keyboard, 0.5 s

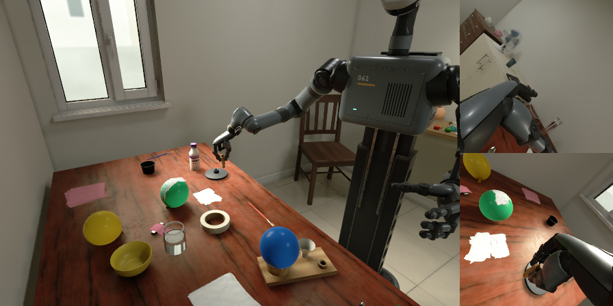R -37 508 1114, 8 100 -2, -97 8 22, 10, tips 17 34 123, 25 59 124, 6 60 125, -13 42 56. L 389 320 468, -100 0 3, 3 -4 100, 96, tips 17 13 122, 29 -106 124, 6 -107 125, -18 -107 121. Base. Camera 648, 0 40 92, 100 1 0

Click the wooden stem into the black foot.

R> a36 f24 w80 i3 e9 j4 x10
